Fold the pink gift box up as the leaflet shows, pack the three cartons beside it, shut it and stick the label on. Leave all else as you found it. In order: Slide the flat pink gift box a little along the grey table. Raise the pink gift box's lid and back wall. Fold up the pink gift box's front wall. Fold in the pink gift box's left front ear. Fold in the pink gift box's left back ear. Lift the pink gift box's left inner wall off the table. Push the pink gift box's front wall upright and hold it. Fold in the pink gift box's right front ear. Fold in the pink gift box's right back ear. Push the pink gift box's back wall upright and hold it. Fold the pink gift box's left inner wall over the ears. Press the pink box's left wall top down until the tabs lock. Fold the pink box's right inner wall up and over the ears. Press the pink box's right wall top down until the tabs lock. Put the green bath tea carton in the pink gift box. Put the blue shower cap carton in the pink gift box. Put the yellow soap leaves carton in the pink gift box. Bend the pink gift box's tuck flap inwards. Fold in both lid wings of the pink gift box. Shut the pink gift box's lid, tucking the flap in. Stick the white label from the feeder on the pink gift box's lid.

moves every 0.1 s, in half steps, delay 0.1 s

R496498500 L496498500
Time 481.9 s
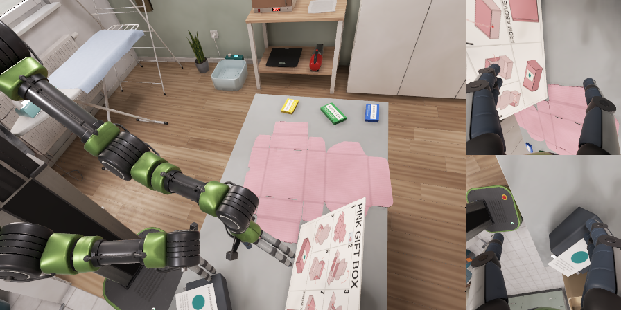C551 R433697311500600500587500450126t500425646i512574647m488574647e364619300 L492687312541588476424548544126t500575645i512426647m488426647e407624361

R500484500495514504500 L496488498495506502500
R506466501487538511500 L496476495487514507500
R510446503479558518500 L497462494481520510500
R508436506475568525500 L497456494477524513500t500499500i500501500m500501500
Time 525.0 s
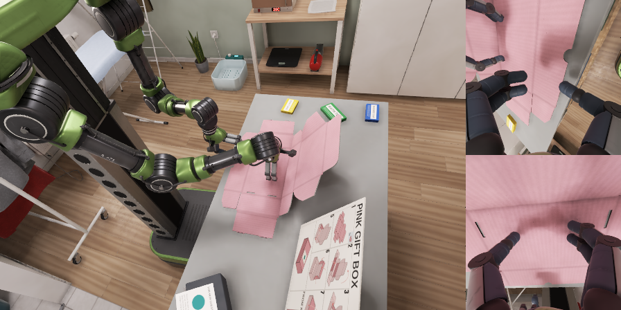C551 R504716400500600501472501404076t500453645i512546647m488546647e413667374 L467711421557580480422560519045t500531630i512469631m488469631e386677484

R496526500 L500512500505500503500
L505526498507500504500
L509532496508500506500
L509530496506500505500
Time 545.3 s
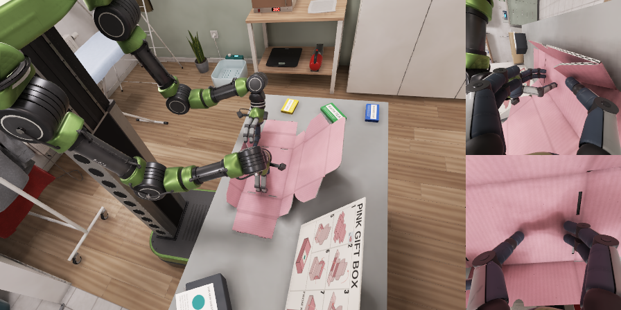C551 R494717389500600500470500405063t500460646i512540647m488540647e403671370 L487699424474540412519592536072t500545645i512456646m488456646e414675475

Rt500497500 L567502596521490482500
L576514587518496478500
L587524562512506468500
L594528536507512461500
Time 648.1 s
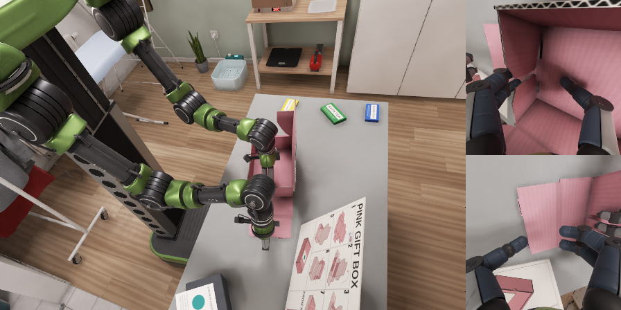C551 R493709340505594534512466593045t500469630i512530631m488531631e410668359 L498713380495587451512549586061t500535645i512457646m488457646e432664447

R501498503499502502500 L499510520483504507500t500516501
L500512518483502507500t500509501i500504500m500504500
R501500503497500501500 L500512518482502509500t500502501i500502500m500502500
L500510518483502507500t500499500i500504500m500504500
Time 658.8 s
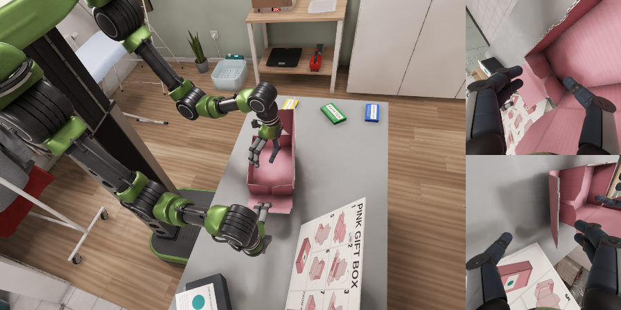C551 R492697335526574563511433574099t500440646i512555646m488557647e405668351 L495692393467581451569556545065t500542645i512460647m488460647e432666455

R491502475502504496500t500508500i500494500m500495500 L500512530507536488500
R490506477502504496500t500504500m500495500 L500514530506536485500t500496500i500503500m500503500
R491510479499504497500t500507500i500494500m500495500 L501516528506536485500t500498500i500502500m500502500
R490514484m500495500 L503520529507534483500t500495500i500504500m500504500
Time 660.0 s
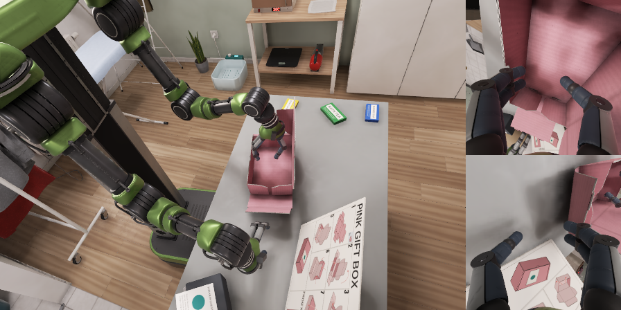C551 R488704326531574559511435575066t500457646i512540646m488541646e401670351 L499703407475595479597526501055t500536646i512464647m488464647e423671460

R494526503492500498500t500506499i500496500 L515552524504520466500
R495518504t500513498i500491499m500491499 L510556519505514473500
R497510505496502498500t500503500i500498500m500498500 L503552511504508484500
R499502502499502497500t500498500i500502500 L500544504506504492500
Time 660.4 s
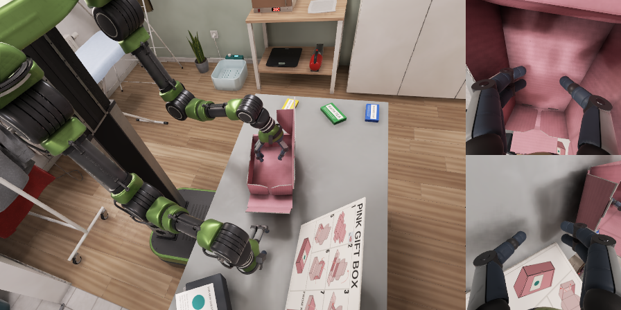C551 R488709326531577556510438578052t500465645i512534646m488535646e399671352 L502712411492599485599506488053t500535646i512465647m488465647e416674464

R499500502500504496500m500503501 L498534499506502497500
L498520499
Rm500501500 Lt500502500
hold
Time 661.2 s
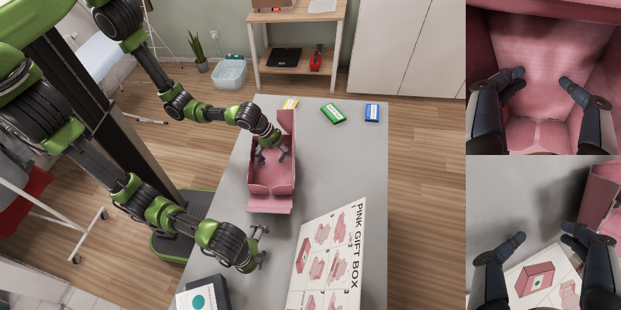C551 R488709326534576555510438578055t500463645i512535646m488535647e398671353 L503717411496599489599502487052t500534645i512464646m488465647e415674465

R503498563508498502500t500506500i500496500m500495500 Lt500504502
R508490583510498503500t500502500i500498500m500498500 Lt500504501i500504501
R511480583508500502500t500507499i500494499m500494499 Lt500505501
R513466575505498503500t500499500i500500501m500501500
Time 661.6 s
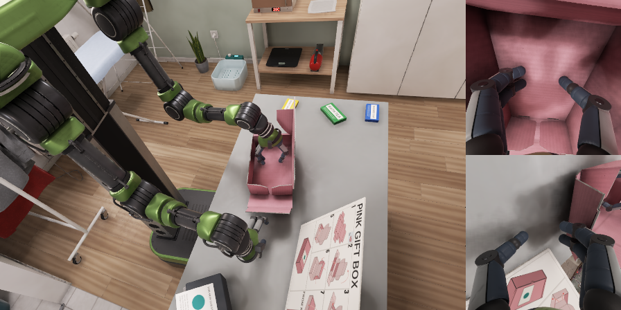C551 R488709336533574559510436576049t500467645i512533646m488532647e397672355 L502717411497599489599502487052t500534646i512464647m488465647e415674465

R515458571503496504500m500501500 Lt500505501
R513454570500496504500t500497501 Li500504500
R510454571498496504500i500502500
R511462574498496504500 Lt500506501i500505500
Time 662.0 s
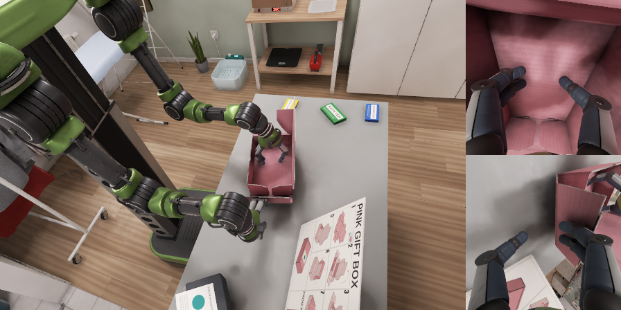C551 R490702348530574560511435575049t500466645i512532647m488532646e398672358 L502717411497599489599502487052t500534646i512465647m488465647e415674465

R511472578496496503500
R512484581i500501500
R511494583495498502500t500501500i500501500
R510500580495500502500i500500501m500499500 Lt500506501
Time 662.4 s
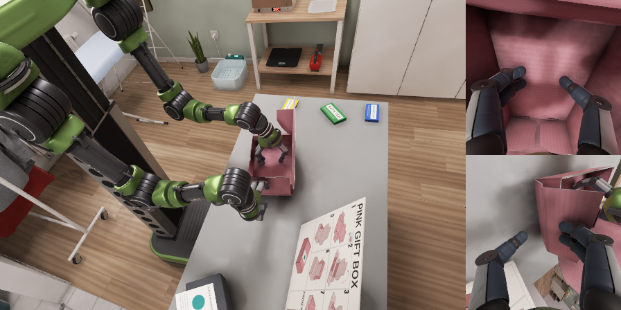C551 R492697361528576559510437577050t500466646i512532646m488533646e400672362 L502717411497599489599502487052t500534646i512465646m488465647e415674465

R508504574t500504500i500497500m500496500 Lt500507501
R508508558496502500500t500506499i500496500
R505512543493504496500t500513497i500490498m500491498
R503520533481504497500t500519495i500485497m500485497 Li500505501
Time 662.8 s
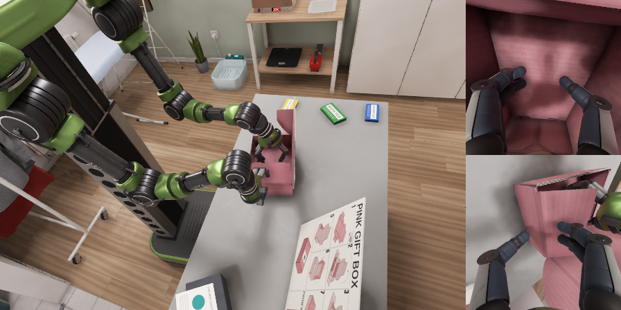C551 R493698373528578556511439579042t500470645i512529646m488530646e400672366 L502717411497599489599502487053t500535646i512465646m488465647e414674465

R502524530472504497500t500515496i500488498m500487497
R502522522474502498500t500493503i500504502m500504502
Rt500486504i500507502 Lt500507500i500505500
Rt500484504i500509502
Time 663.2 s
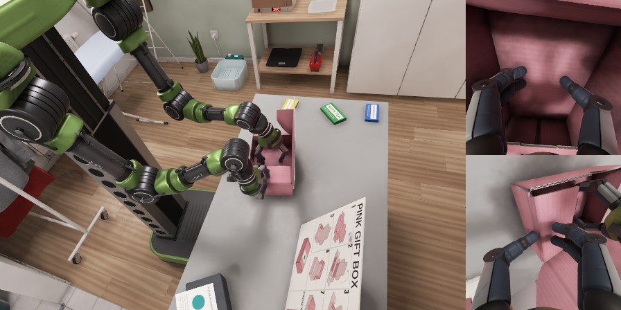C551 R494700377531584545511450586025t500480643i512523645m488521645e398673369 L502717411496599489599502487053t500535646i512466647m488465647e415674465

R502506501497500501500i500507502
Rt500498500
Rt500502500 Lt500506501
R502502501
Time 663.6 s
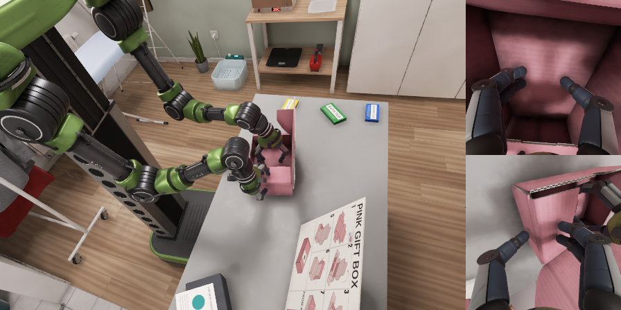C551 R494701377531584544511451586044t500469646i512531647m488528647e397673369 L502717411496599489599503487053t500536645i512466646m488465647e415674465

R501510503496502500500i500498499m500498499
R501524503488502501500t500504499i500494499m500495499
R502538501488502498500t500504499m500495499 Lt500506502i500504501
R501542498495500497500i500494499
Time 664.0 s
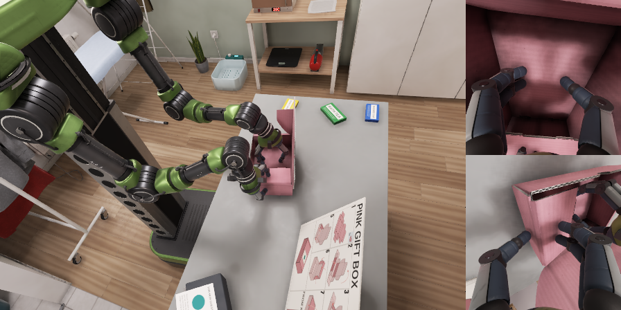C551 R494703377531586541512454588039t500472645i512531647m488525646e397673370 L502717411496599489599502487053t500536645i512466646m488465647e415674465

R499540493506500497500t500504499i500493499m500496499
R498536487517500498500i500495499 Li500504500
R498528486518498496500t500503499i500495499m500496499
R499518488512496495500t500503500m500495500
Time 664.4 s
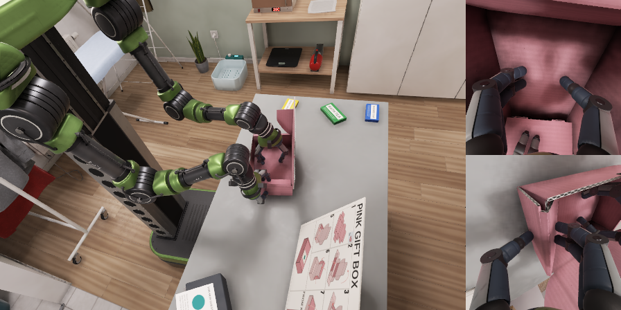C551 R494709376533583544511450586032t500476644i512526646m488524646e394674369 L502717411496599489599502487053t500535646i512466647m488465647e415674465

R499512493505492496500t500503499i500495499m500494499
R499508493500492496500t500504499i500495499m500493499
R498506495499492497500t500505499i500494499m500492499
R498506495499492497500t500505499i500494499m500492498
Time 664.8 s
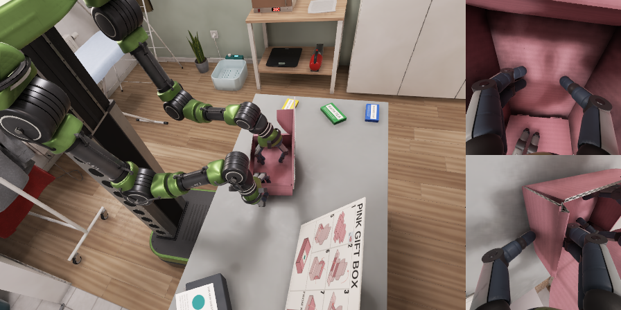C551 R494711375533581549506447584026t500480643i512523646m488522646e393675368 L502717411497599488599502487053t500535646i512466647m488465647e414674465

R498504495499492497500t500505499i500493499m500491498 Li500504500
R499504493499490497500t500505499i500492499m500490498
R499504493500490496500t500505499m500490498 Lt500507501
R500506491498490495500t500505499i500491498m500489498
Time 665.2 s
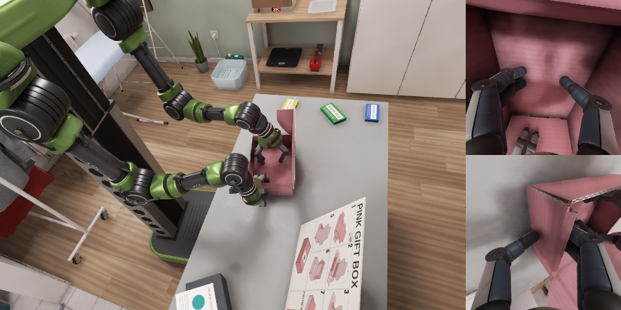C551 R494711375532580550501447585017t500486642i512520646m488519646e392675368 L502717411497599488599502487053t500535646i512466647m488465647e414674465

R498506490498492495500t500506498i500490497m500488496
R497506492499494497500t500506498i500488496m500487496
R497504492499496497500t500506498i500487496m500486495
R498504495496498500500i500486496m500485495
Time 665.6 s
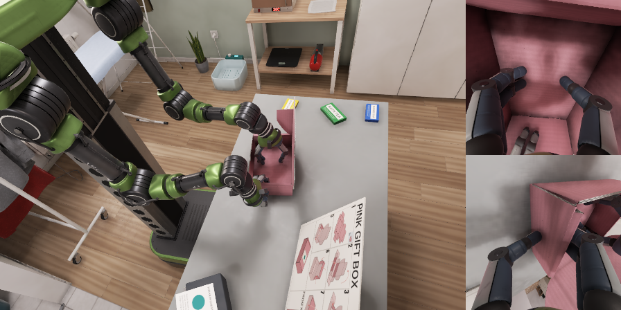C551 R494711375532580551495447585013t500489642i512520646m488518646e391675368 L502717411497599488599502487053t500535646i512466647m488465647e414674465

R498504495489502503500t500506498i500486495m500485495
R498502495480504508500i500485495m500485495
R499502497474506511500t500507497m500485495
R501502498468506515500t500507497i500485495m500484494
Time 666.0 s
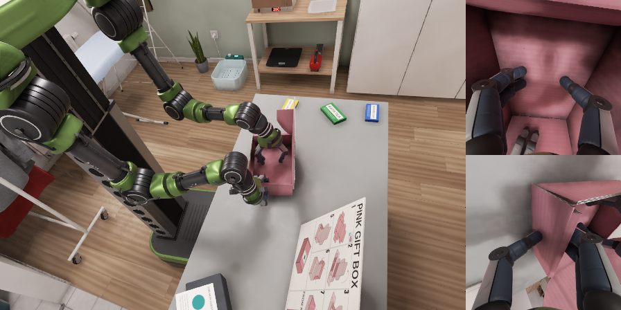C551 R494711375531582547496451587010t500490642i512518646m488517646e392675369 L502717411497599488599502487053t500535646i512466647m488465647e414674465

R501502498463506519500t500509496i500484494m500483494 Li500503500
R501502498461506522500t500510495i500484494m500483493 Lt500507500
R503502499463508528500t500511495i500484494m500483494
R503504499466508530500t500512495m500483494
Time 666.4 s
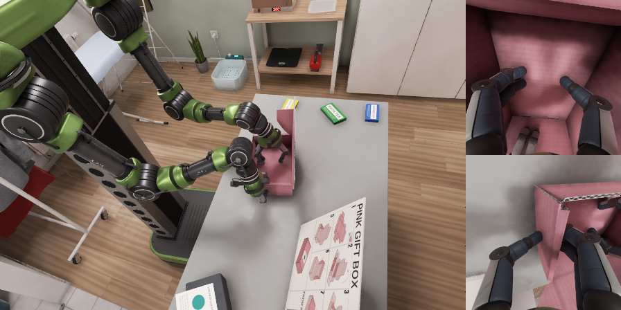C551 R494711375523594527504472596006t500491641i512515645m488513645e397673371 L502717411497599488599502487053t500536645i512466646m488465647e414674465

R504502497473508531500 Lt500507501
R504502497477506531500
R504502497481506531500t500512494 Li500503501
R504504497488502527500
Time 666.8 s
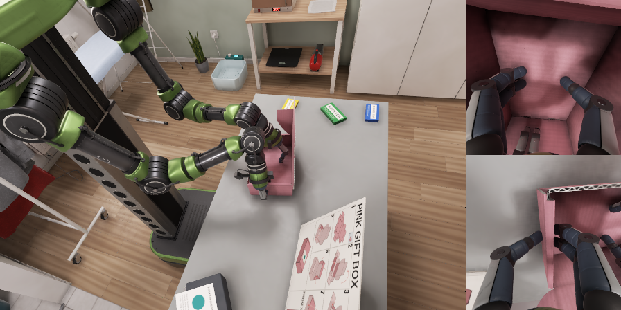C551 R494711375509599512510487599004t500492641i512513645m488512645e407670375 L502717411496599488599502487053t500536645i512466646m488465647e415674465

R504502497493502521500i500487495
R502502496497500514500
hold
hold
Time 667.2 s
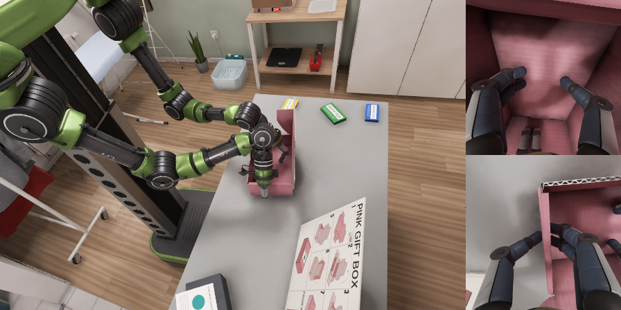C551 R494711375496600507513494599004t500492642i512513645m488512645e414666376 L502717411496599488599502487053t500536645i512466646m488465647e415674465

Lt500507502
hold
L499514502
L499500502498498499500i500503501
R500504496500500500500 L499482502495494497500
R499504497499500493500 L499460502485482494500
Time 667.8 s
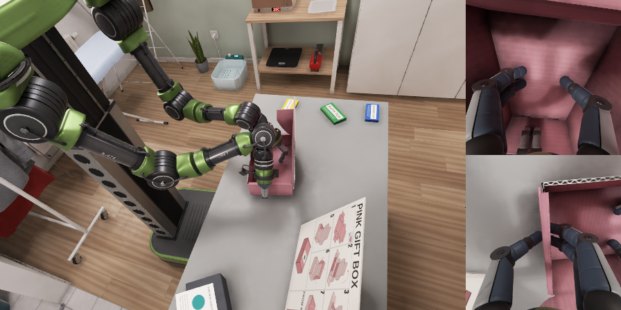C551 R494711375495600507512494599004t500492642i512513645m488512645e414666376 L502716411497599488599502487054t500536646i512466647m488465647e414674465

R495504497498500483500 L497440501475468496500t500499500i500500499
R491504500495500470500 L493438496465458502500t500495499i500498499
R489504499492502460500 L491446491459450510500t500501498i500499499m500502499
R489504499492502455500 L494458486457446518500t500495498i500503499m500506499
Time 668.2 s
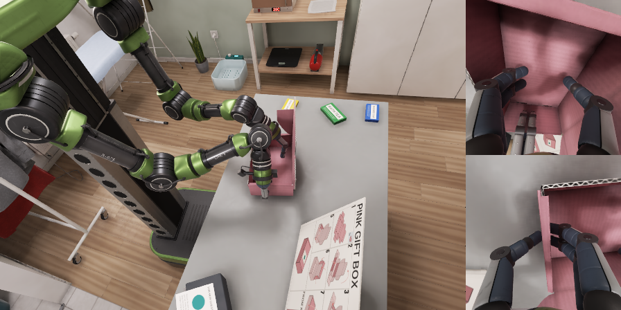C551 R494711375504600506512494599003t500492642i512512645m488512645e410668376 L502709411502597476600499502057t500540647i512468647m488465647e412675467

R489504499492502455500 L499464481457444522500t500498499i500499500m500501500
R491504500495500466500 L503470477459444526500t500491499i500503500m500504500
R494504499497500476500i500489497m500485493 L508474472463444528500t500498500i500497500m500497500
L512478468465442532500m500497500
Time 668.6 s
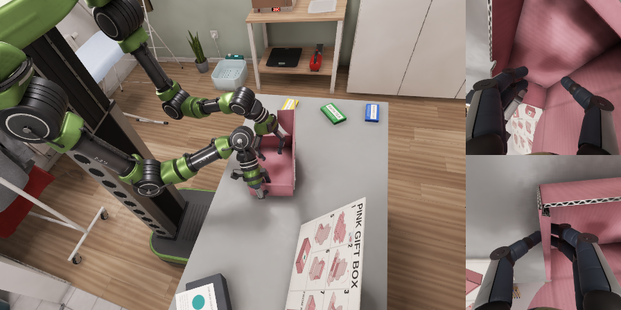C551 R494711375528596502511495599003t500491642i512512644m488512646e397673375 L502702408502588453594515532051t500536645i512468646m488468646e412675468

L516482465471440534500i500496500
L520486466472440537500
L524490463472442540500
L524494463472446544500
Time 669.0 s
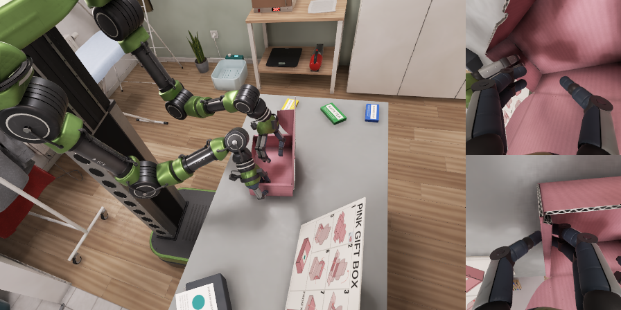C551 R494711375533595501511495599003t500491642i512512645m488512646e394674375 L505698402505578438572540556053t500535645i512465646m488466646e416674465

L521496459473450547500t500501500m500499500
R497502501 L515496454474458554500
L507500447475466557500
L495512441475478557500
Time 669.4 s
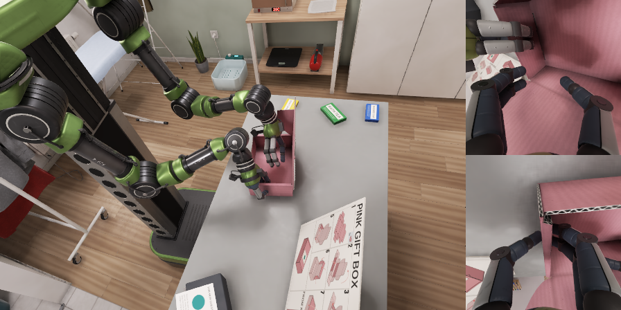C551 R494711375533594501511495599003t500491642i512512645m488512646e394674375 L509698394506569428539565565054t500536645i512465646m488465646e424671462

R497502501499498497500 L482524439478488551500
L480538449483496536500
L483542464490500519500
L491532482494500508500
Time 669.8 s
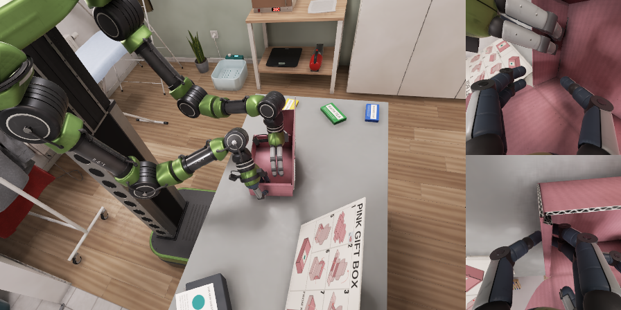C551 R494711375533594501510495599003t500491642i512512645m488512646e394674375 L507701384494558419510581558054t500536645i512465646m488465646e432667458

L495516493
L498504499
hold
hold
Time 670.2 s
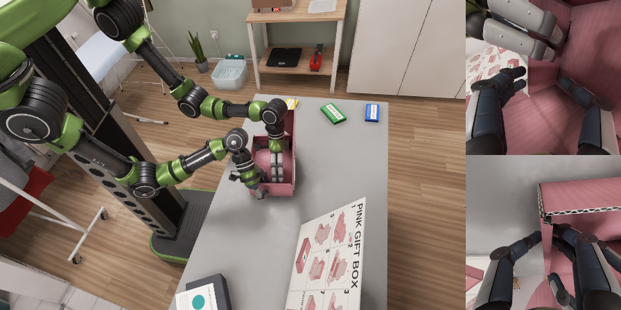C551 R494711375534594501510495599003t500491642i512512645m488512646e393674375 L506705382492556417507583555054t500536645i512465646m488465646e433667457

Ri500489496m500484492 L497504496
R497504501 L497508494
R497506501 L497514496t500496500i500503500m500503500
R497510501 L497518501t500497500
R497512501 L500522504t500496500i500503500m500503500
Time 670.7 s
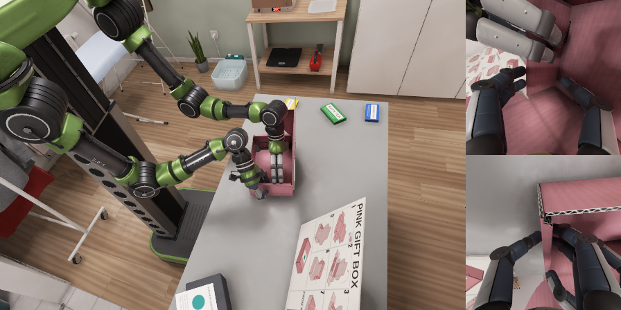C551 R494711375534594501510495599003t500491642i512512645m488511646e393674375 L506706381492556417507583555054t500536645i512465646m488465646e433667457

R497514501 L499526506t500495500i500506500m500505500
R498516499 L500530504t500495499i500508499m500507499
R498518499 L499532502t500495499m500509499
Lt500496499i500511499m500511499
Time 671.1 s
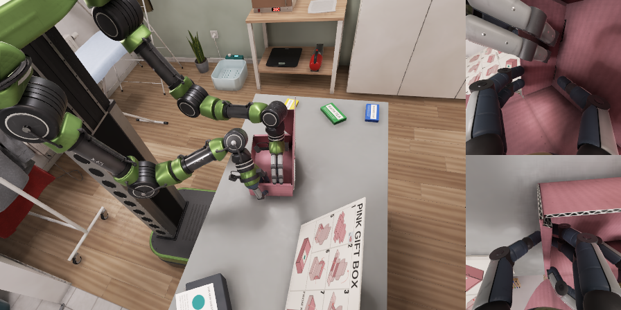C551 R494712375534594501510495599003t500491641i512512645m488511645e393674375 L506708382492554416507584554052t500530645i512461646m488461647e433667458

L496524498t500496499i500514499m500514499
Li500516499
Lt500497499i500517498m500517498
Lt500497499i500518498m500518498
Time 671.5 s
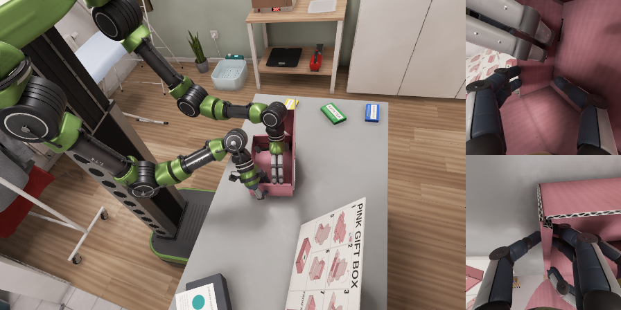C551 R494712375535594501510495599003t500491641i512512645m488511645e393674375 L506709382492553416508585553051t500526644i512458646m488458647e433667458

Lt500497499i500519498
Lt500497499i500519498m500519498
Lt500497499i500520498m500520498
Lt500497500i500521498
Lt500497499m500521497
Lt500497499i500522497m500522497
Lt500497499i500522497
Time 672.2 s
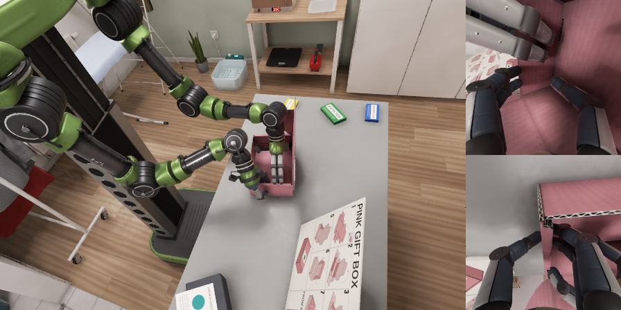C551 R494712375535594501510495599003t500491641i512512645m488511645e393674375 L506709382492553415508585552044t500520642i512458646m488459647e433667458

Lt500497499i500523497m500523497
Lt500497499i500523497
Lt500497499i500524497m500524496
Lt500497499
Li500525496m500524496
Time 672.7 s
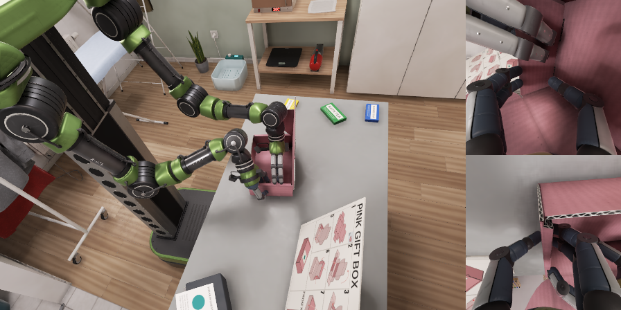C551 R494712375535594501510495599003t500491641i512512645m488511645e393674375 L506709382492553415508585552039t500516641i512460646m488460647e433667458

Lt500497499i500525496m500525496
L496524498
Lt500499500
Lt500501500i500523496m500523496
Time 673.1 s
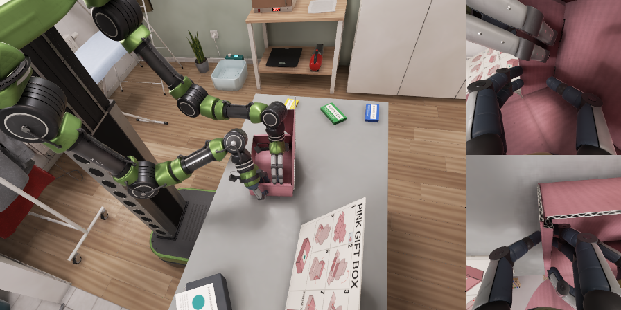C551 R494712375535594501510495599003t500491641i512512645m488511645e393674375 L506709382492553415508585552035t500513640i512460646m488461647e433667458

Lt500503501i500522496m500522496
Lt500504502i500521497m500521497
L496518498t500504502i500520497m500520497
L496504495t500509503i500515499m500515498
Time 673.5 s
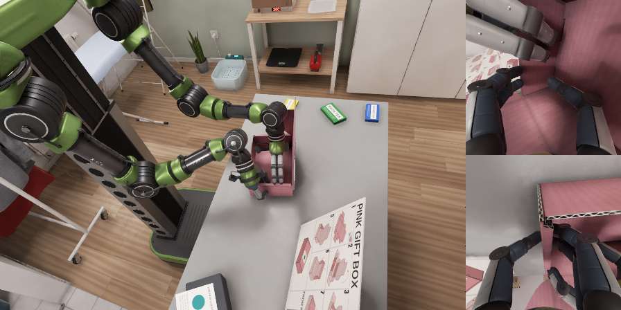C551 R494712375535594501510495599003t500491641i512512645m488511645e393674375 L506709382492552415508585552037t500514640i512460646m488461647e433667458

L496492491t500517504i500507500m500507500
L497484489509500500500t500519503i500503500m500503500
L497486489t500514502
Ri500487495m500485494
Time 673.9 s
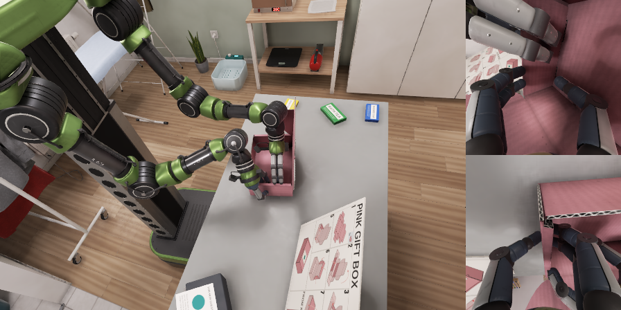C551 R494712375534594501510495599003t500491641i512512645m488511645e393674375 L506707381492554417507584554047t500530645i512465646m488465647e433667458

L497502494t500499500i500503500m500502500
L498514499
L498522499t500495500i500501500m500501500
L499528502t500499500
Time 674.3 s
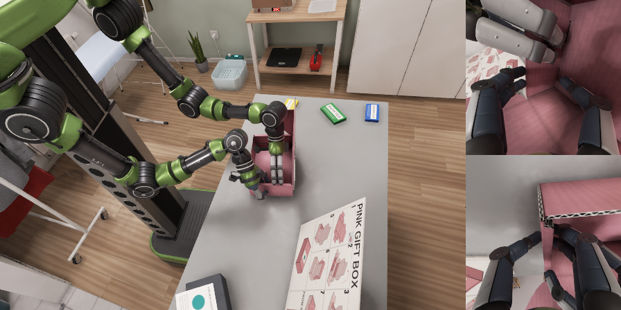C551 R494712375534594501510495599003t500491641i512512645m488511645e393674375 L506707380492556417508583555052t500535645i512465646m488465647e433666457

L497534501t500496499i500506499m500506499
L497538501i500508500
L497538501
hold
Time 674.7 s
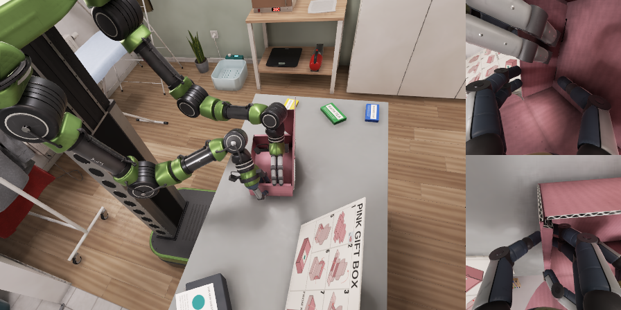C551 R494712375535594501510495599003t500491641i512512645m488511646e393674375 L506709381492554416508584554056t500531645i512457646m488458646e433666457

L496530498m500514500
Li500516500
hold
hold
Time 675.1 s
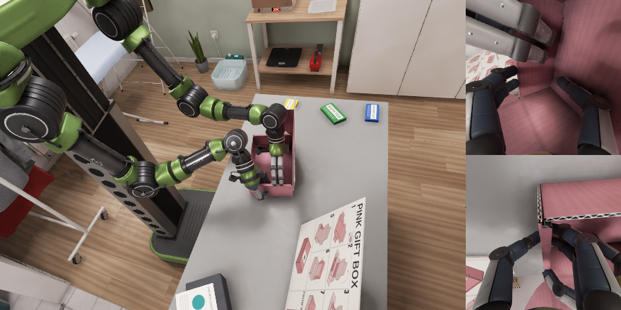C551 R494712374535594501510495599004t500491641i512512645m488511646e393674375 L506710381492553416508585553059t500530644i512453646m488454646e433667458

hold
hold
hold
hold
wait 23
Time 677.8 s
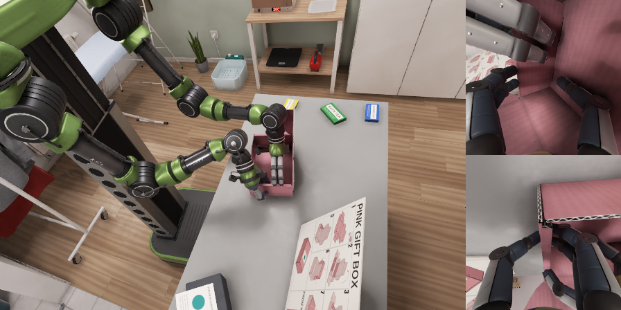C551 R494712374535594501510495599004t500491641i512512645m488511646e393674375 L506710381492553416508585552060t500530644i512453646m488454646e433667458

hold
hold
hold
hold
hold
hold
hold
hold
hold
Rt500512495m500484493
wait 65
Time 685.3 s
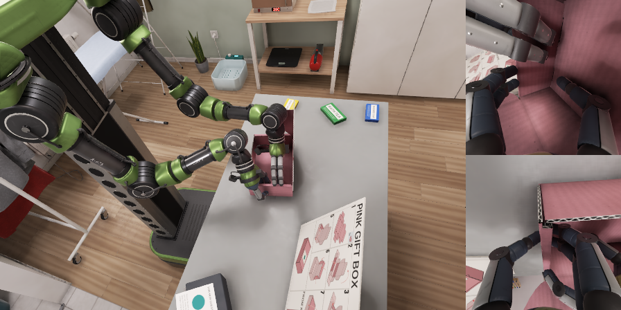C551 R494712374535594501510495599004t500491641i512512645m488511646e393674375 L506710381492553416508585552060t500530644i512453646m488453646e433667458

hold
hold
hold
hold
hold
hold
hold
hold
hold
hold
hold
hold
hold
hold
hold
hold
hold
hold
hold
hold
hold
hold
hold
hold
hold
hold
Ri500488495m500484492
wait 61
R497512501502500501500
hold
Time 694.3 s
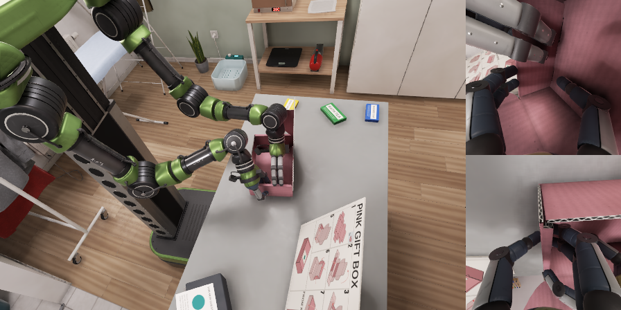C551 R494712374535594501510495599004t500491641i512512645m488511645e393674375 L506710381492553416508585552060t500530644i512453646m488453646e433667458

hold
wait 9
R501502498500500500500
hold
hold
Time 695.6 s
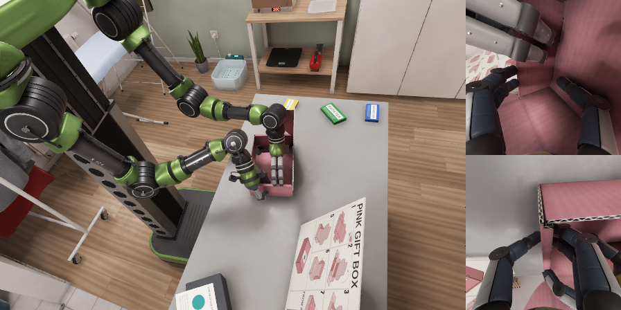C551 R494712374535594501510495599004t500491641i512512645m488511646e393674375 L506710381492553416508585552060t500530644i512452646m488453646e433667458

hold
R501500498
hold
hold
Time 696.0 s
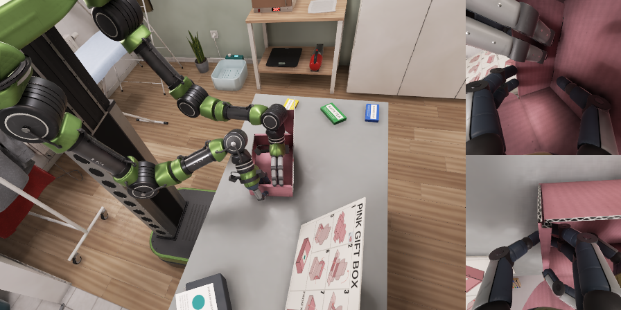C551 R494712374535594501510495599004t500490641i512512645m488511646e393674375 L506710381492553416508585553060t500530644i512452646m488453646e433667458

hold
hold
R499508502t500508497i500493497m500488494 L496512500
R496512503t500505498i500495498m500491495 L496500500
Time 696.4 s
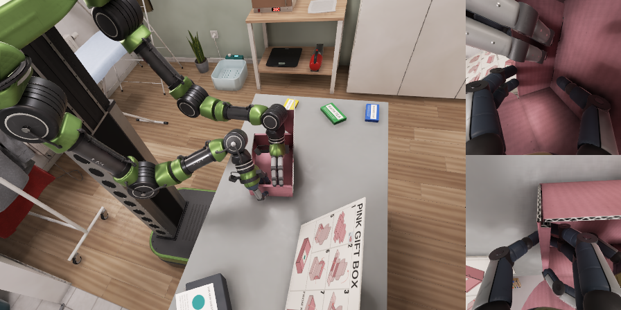C551 R494712374535594501510495599004t500490642i512512645m488511646e393674375 L506710381492553416508585553061t500530644i512451646m488453646e433667458

R496514503t500504499i500496499m500492496 L496490498
Rt500503499i500497499m500493497 L497484496
R496510500500498500500t500502500i500499500m500498500 L496478498
Rt500499500i500501500m500501501 L497472501502500501500
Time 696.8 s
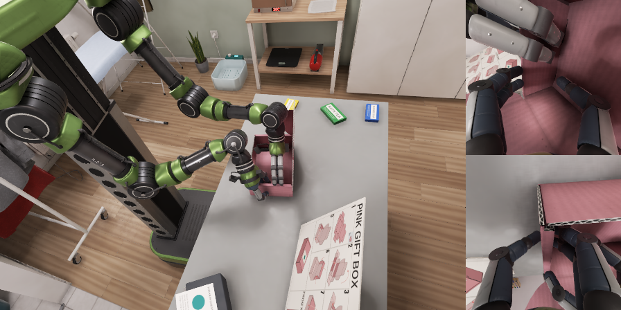C551 R494713375535594501510495599005t500489642i512512645m488511645e393674375 L506708381492555417508584554051t500530644i512462647m488462646e433666457

R496504500t500498500i500503500m500503501 L496468503t500498500i500507499m500507499
R494496499503500499500t500500499i500500499m500500499 L498462504500500500500t500497500i500505500m500505500
R491480500t500499500i500501500m500501500 L496460507t500495500i500505500m500505500
R485466499504500500500t500497500i500503500m500503500 L498456512502498496500t500499501i500502501m500501501
